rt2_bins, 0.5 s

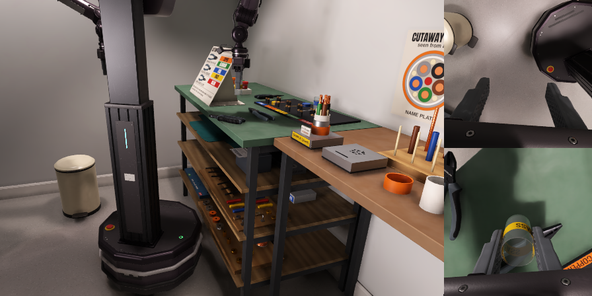R 76 -420 976, 0 0 -100, 100 -1 0, 34. L 230 279 983, 0 0 -100, -50 -87 0, 66. Base. Camera -1255 -598 1187, 92 17 -35, 19 -98 2

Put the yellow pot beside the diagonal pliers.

0 125 139 128 128 128 132 183 128 128 128 128 128 128 102 128 128 128
